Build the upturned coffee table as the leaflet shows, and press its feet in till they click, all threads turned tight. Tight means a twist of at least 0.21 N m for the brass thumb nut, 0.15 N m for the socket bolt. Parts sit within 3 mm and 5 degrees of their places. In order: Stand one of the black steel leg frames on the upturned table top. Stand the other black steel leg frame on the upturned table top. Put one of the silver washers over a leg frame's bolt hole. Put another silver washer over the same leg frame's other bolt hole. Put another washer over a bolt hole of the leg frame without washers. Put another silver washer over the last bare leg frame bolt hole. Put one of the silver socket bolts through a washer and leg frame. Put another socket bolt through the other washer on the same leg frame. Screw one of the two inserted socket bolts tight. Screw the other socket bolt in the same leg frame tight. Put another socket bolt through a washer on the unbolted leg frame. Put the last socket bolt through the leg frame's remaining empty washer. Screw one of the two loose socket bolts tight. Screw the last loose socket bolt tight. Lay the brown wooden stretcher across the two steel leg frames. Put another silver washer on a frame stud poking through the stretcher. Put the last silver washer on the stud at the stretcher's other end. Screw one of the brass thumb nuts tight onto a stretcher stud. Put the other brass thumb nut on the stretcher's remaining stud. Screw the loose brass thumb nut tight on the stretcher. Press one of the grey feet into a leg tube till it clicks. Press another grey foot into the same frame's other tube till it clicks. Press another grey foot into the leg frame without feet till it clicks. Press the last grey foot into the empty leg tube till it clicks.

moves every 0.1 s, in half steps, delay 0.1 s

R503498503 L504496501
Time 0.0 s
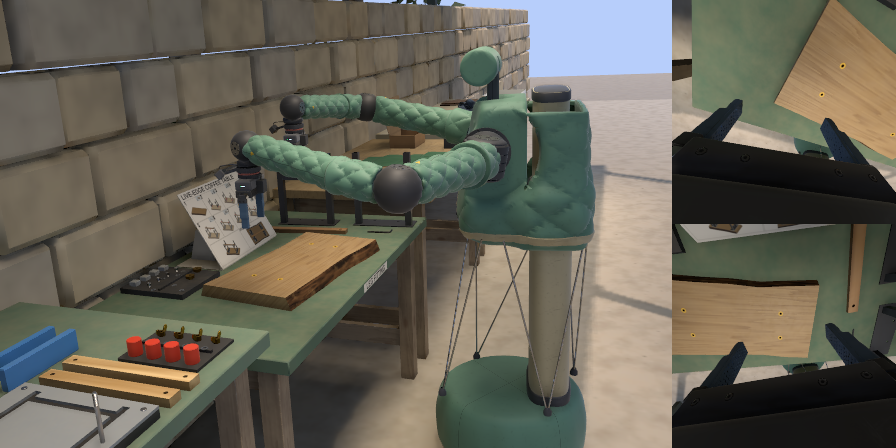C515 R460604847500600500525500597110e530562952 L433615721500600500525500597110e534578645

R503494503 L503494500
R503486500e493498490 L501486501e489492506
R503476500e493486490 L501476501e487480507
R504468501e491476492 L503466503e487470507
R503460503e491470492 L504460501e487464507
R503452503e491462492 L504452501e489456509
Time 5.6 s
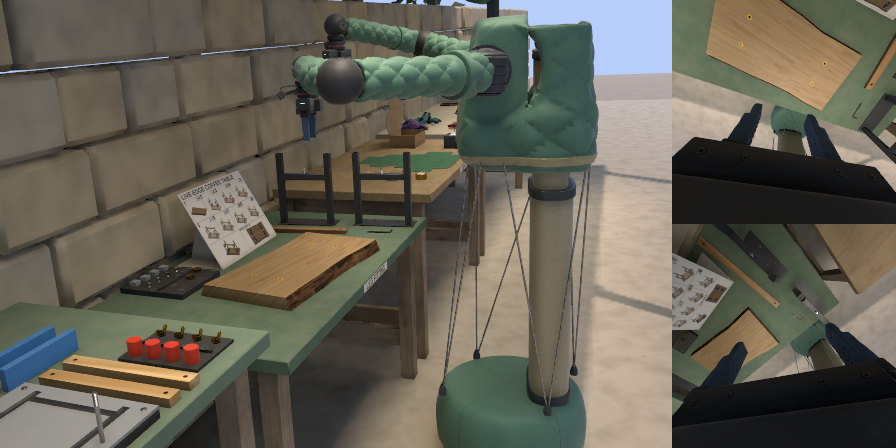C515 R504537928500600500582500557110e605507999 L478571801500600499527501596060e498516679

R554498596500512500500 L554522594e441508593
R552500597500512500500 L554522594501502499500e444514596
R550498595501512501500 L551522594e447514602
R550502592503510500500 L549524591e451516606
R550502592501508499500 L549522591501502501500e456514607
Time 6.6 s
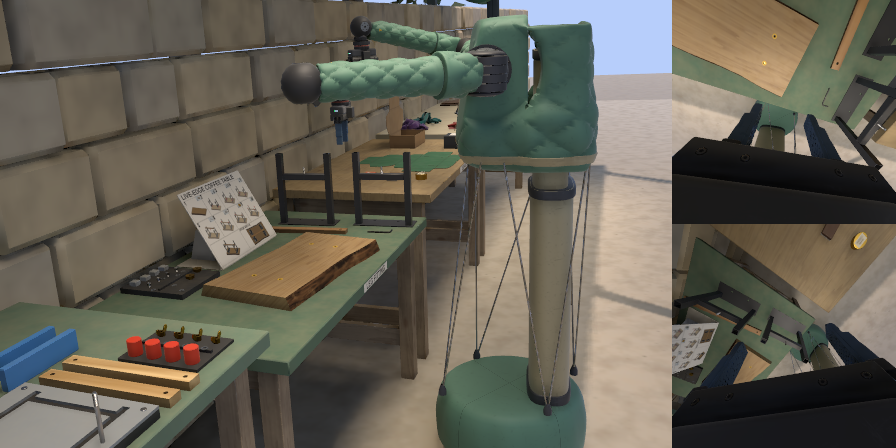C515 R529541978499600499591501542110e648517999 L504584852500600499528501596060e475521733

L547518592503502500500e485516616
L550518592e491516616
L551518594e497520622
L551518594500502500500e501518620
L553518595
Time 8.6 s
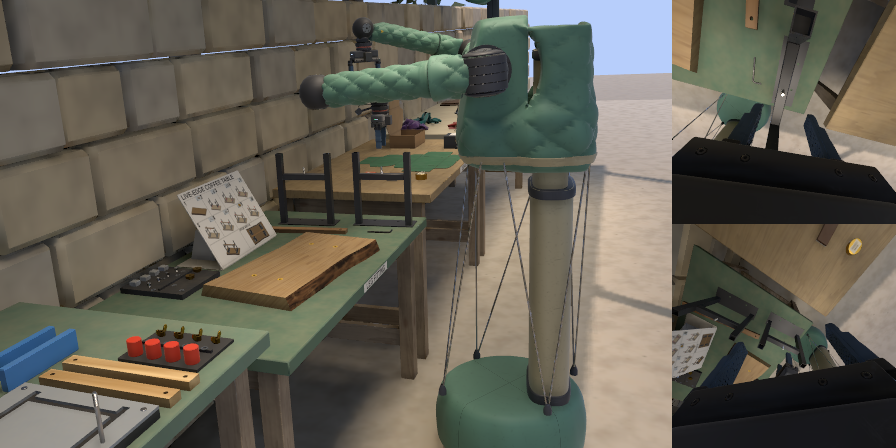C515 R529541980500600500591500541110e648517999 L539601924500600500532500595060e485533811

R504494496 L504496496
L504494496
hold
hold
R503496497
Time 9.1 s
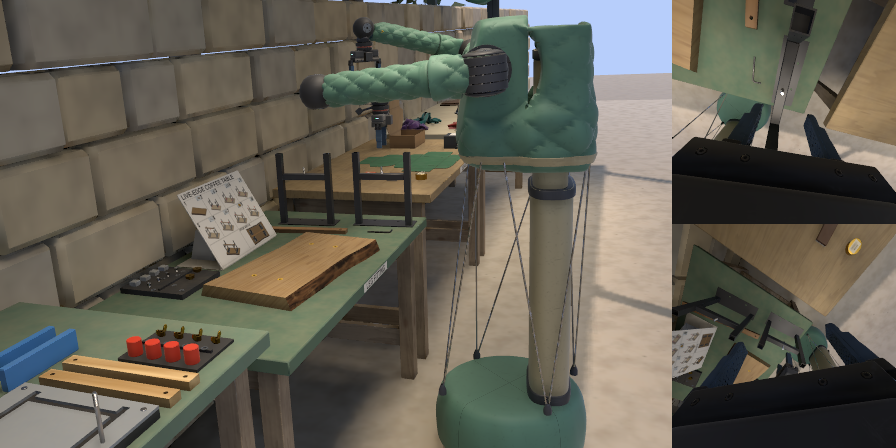C515 R530541980500600500591500541110e648517999 L540600924499600500532500595060e485533811

L500508497
L500530497
L500556494e506532506
L498576493e507544504
L497590492e511556508
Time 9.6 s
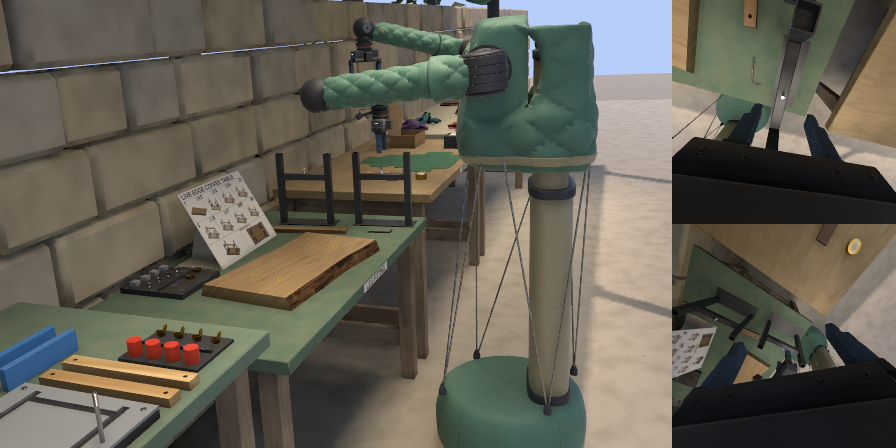C515 R530541980500600500591500541110e649517999 L540607924500600500532500595060e485536811

L498594496e514560511
L500588497e514554511
L503570497
L503548497
L501518499
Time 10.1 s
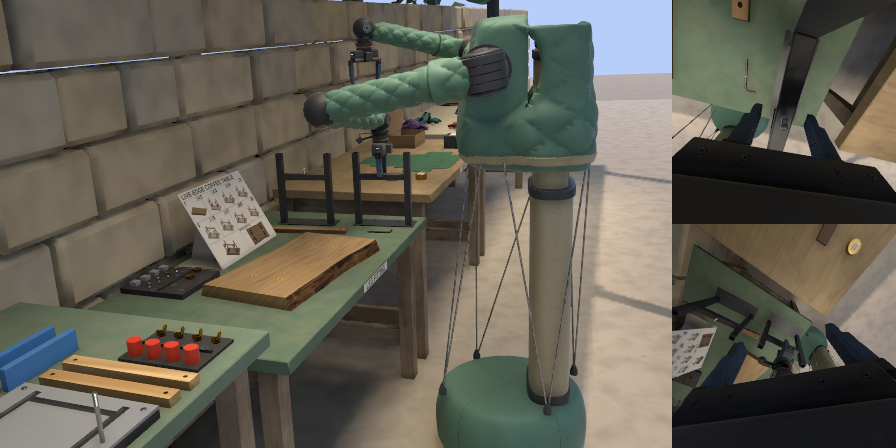C515 R530541980500600500591500541110e649517999 L539632923500600500532500595060e487550811

hold
hold
hold
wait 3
L501496496
hold
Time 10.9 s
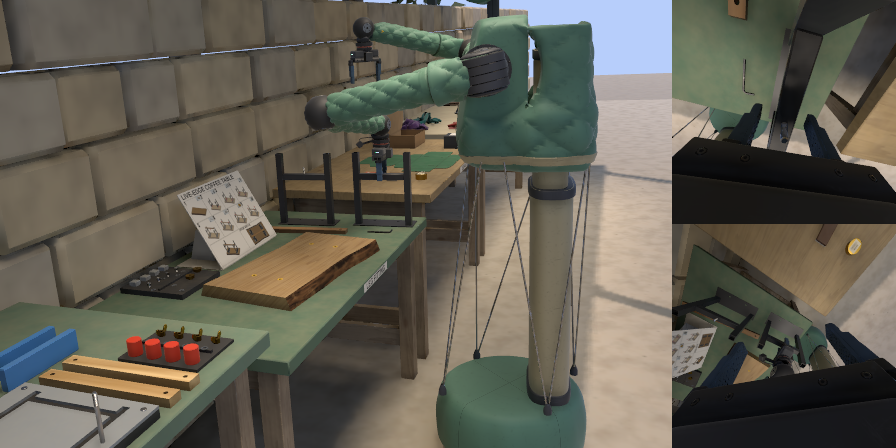C515 R530541980500600500591500541110e649517999 L539633923499600500532500595060e487550811

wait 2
L501498499500500500460
L501498499500500500460
L501498499500500500460
L501496496500500500460
L501496496500500500472
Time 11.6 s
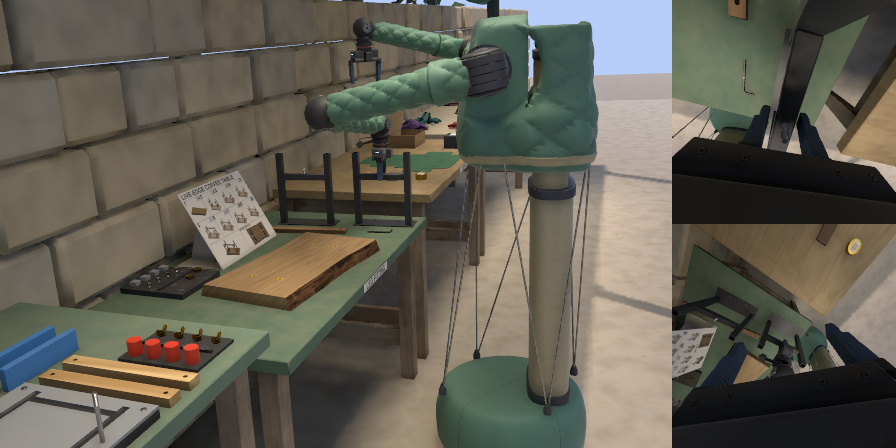C515 R530541980500600500591500541110e649517999 L539633923500600500532500595025e487551811

hold
hold
hold
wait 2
L501480496500504500500
L501466496500508500500
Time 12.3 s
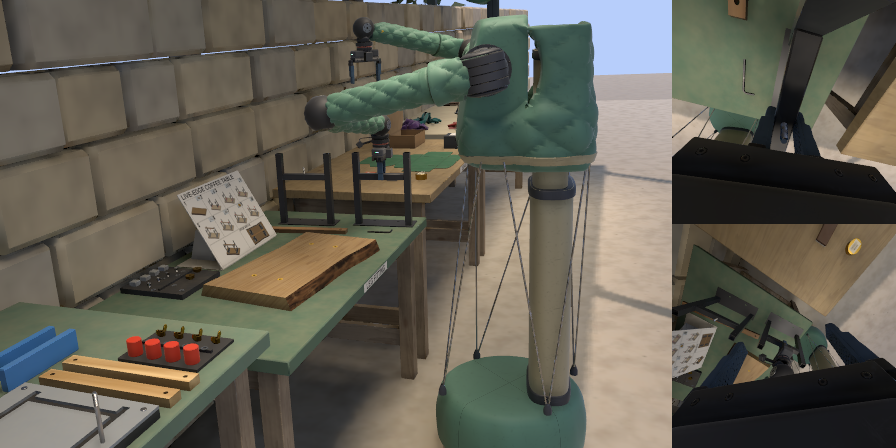C515 R530541980500600500591500541110e649517999 L539633923500600500533500594025e487550810

L498458496500518500500
L496464493501528501500
L493462490501534501500e497478503
L491464489501536501500e497478503
L491472489501536501500e497482500
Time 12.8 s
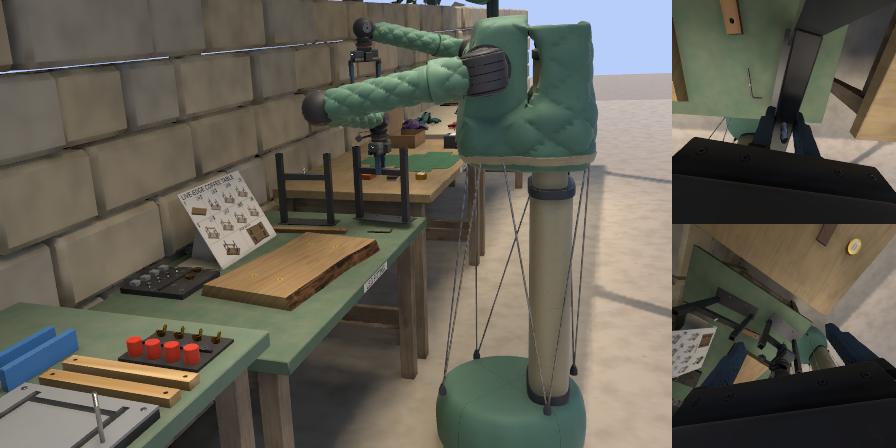C515 R530541980499600500591500541110e649517999 L537626922500600500557501582025e485545809

L491480486500534500500e497488497
L491478486500534500500e497488497
L490478485500534500500e496484496
L490478485501534501500e494486492
L488478483501534501500e496490493
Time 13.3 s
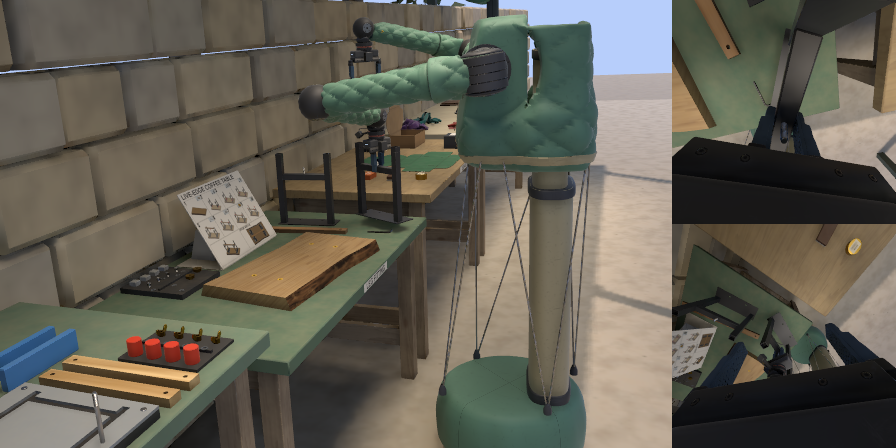C515 R530541980500600500591500541110e649517999 L534624918500600499582500558025e483540806

L488480480501534501500e494488489
L487480479500534500500e494486489
L485480478500534500500e496490490
L485480478500536500500e494490486
L485480475500534500500e494488486
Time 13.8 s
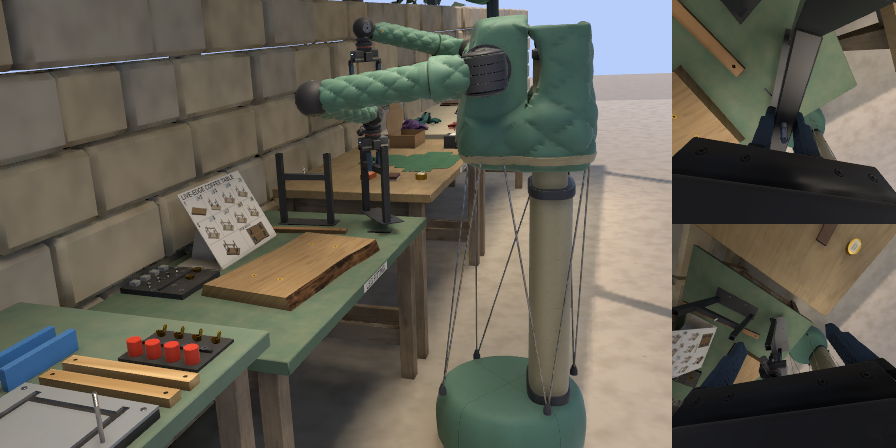C515 R530541980500600500591500541110e649517999 L530622913500600500596501526025e481537800

L485480472500534500500e493488482
L482480469501534501500e492490479
L478480465500536500500e492492476
L477480464500534500500e491488472
L477480461500534500500e491490469
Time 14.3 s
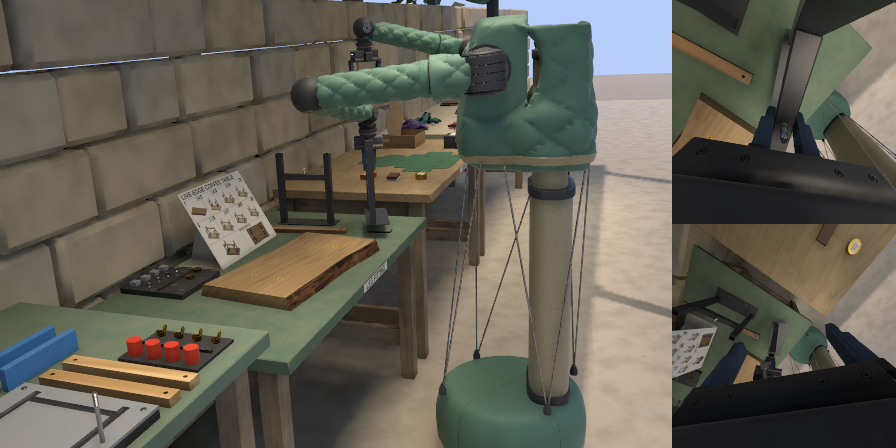C515 R530541980500600500591500541110e649517999 L525619905500600500600500492025e478533792

L474480458501536501500e489486462
L474480455500536500500e491484463
L469480451500534500500e491488458
L469480448500534500500e491482455
L469482445500536500500e490482449
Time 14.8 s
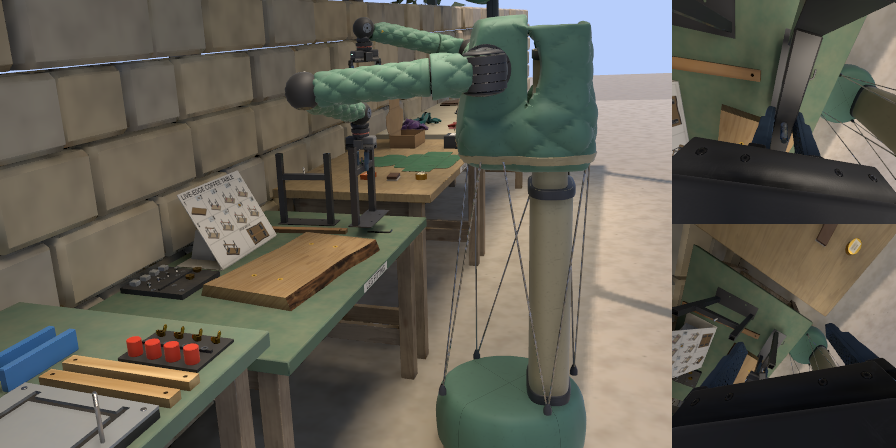C515 R530541980500600500591500541110e649517999 L517617894500600500591500458025e475528779

L466482446500534500500e493490452
Re489498500 L465482441500534500500e493490449
Re489498500 L465482441500534500500e496488446
L463482440500536500500e496482446
L465482441501536501500
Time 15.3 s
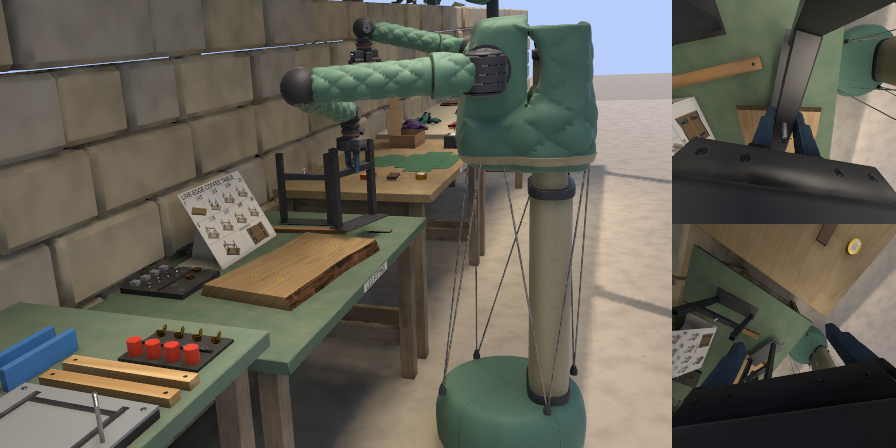C515 R530541980500600500591500541110e649516999 L507616879500600500570500429025e473524762

L465484444501534501500
L468484444499534501500
L469484448497534500500
Re487500502 L469486451500534500500e503494459
Re487500502 L474488455500534500500e503494462
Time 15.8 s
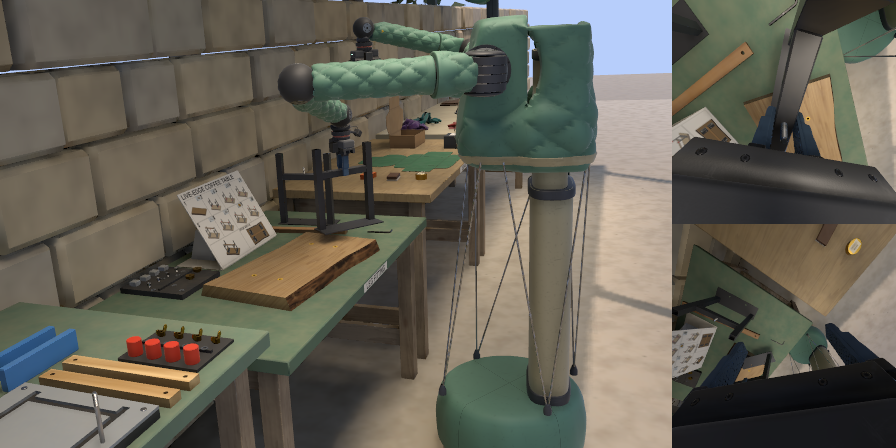C515 R530541980500600500591500541110e650516999 L499615866500600500545500410025e473522750

Re486498500 L478488459500534500500e502494469
Re486498500 L479488464500536500500e502496474
Re486498500 L481488468501534501500e502496477
L485490472500534500500e503492486
Re484502502 L487490476500536500500e503498489
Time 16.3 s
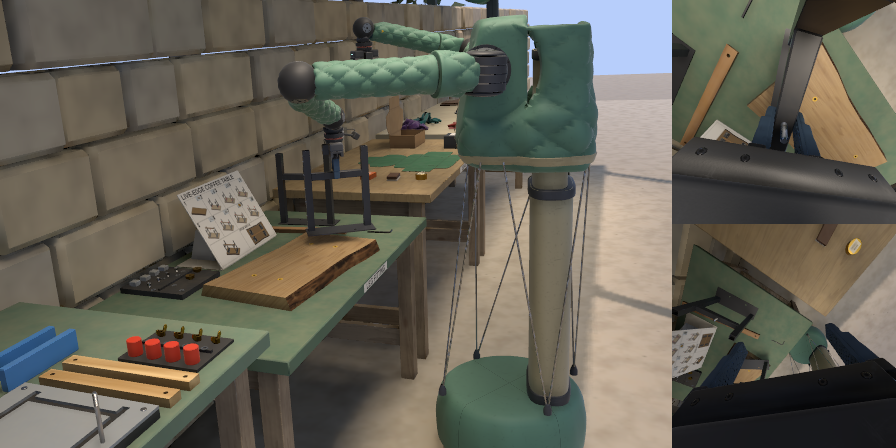C515 R530541980500600500591500541110e650517999 L493615856500600500508500400025e475519737

Re484504502 L487492479500534500500e501500493
L490492482501534501500e501494493
L491494483500536500500
L494494486500536500500
L494496489500534500500
